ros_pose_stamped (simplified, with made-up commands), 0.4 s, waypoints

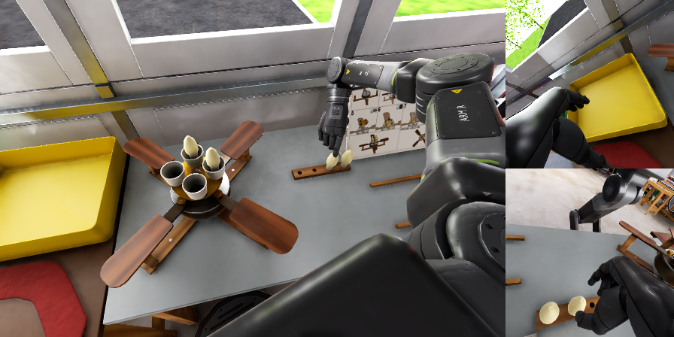R 363 -504 121, -19 -15 -97, -61 79 0, 30, tips 15 16 124, 15 78 125, 6 44 75, -10 40 66, -21 39 59. L 446 350 325, 0 0 -100, -100 0 0, 96, tips 15 12 123, 21 -106 124, 4 -106 125, -13 -107 122, -28 -104 102. Base. Head -28 52. Camera 61 -36 641, 54 -29 -79, -47 -88 0
right_pose: {position: {x: 0.3625, y: -0.5037, z: 0.1214}, orientation: {x: 0.322, y: -0.939, z: 0.041, w: 0.115}}
right_gripper: {position: 0.0300}
right_thumb: {thumb_x: 0.0148, thumb_y: 0.0159, thumb_z: 0.1240}
right_index: {index_x: 0.0149, index_y: 0.0778, index_z: 0.1251}
right_middle: {middle_x: 0.0060, middle_y: 0.0440, middle_z: 0.0748}
right_ring: {ring_x: -0.0098, ring_y: 0.0400, ring_z: 0.0664}
right_little: {little_x: -0.0214, little_y: 0.0388, little_z: 0.0594}
left_pose: {position: {x: 0.4464, y: 0.3502, z: 0.3251}, orientation: {x: 0.707, y: -0.707, z: 0.000, w: 0.001}}
left_gripper: {position: 0.0960}
left_thumb: {thumb_x: 0.0150, thumb_y: 0.0120, thumb_z: 0.1231}
left_index: {index_x: 0.0211, index_y: -0.1057, index_z: 0.1242}
left_middle: {middle_x: 0.0040, middle_y: -0.1062, middle_z: 0.1253}
left_ring: {ring_x: -0.0125, ring_y: -0.1069, ring_z: 0.1215}
left_little: {little_x: -0.0281, little_y: -0.1044, little_z: 0.1022}
base: {forward: 0.0000, left: 0.0000, turn_left: 0.000}
head: {pan: -0.488, tilt: 0.909}

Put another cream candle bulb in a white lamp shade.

right_pose: {position: {x: 0.3614, y: -0.5032, z: 0.0737}, orientation: {x: 0.323, y: -0.938, z: 0.037, w: 0.118}}
right_gripper: {position: 0.0299}
right_thumb: {thumb_x: 0.0149, thumb_y: 0.0157, thumb_z: 0.1240}
right_index: {index_x: 0.0148, index_y: 0.0780, index_z: 0.1251}
right_middle: {middle_x: 0.0060, middle_y: 0.0440, middle_z: 0.0747}
right_ring: {ring_x: -0.0098, ring_y: 0.0401, ring_z: 0.0664}
right_little: {little_x: -0.0210, little_y: 0.0389, little_z: 0.0589}
left_pose: {position: {x: 0.4466, y: 0.3502, z: 0.3250}, orientation: {x: 0.707, y: -0.707, z: 0.000, w: 0.002}}
base: {forward: 0.0000, left: -0.0001, turn_left: 0.000}
head: {pan: -0.486, tilt: 0.907}
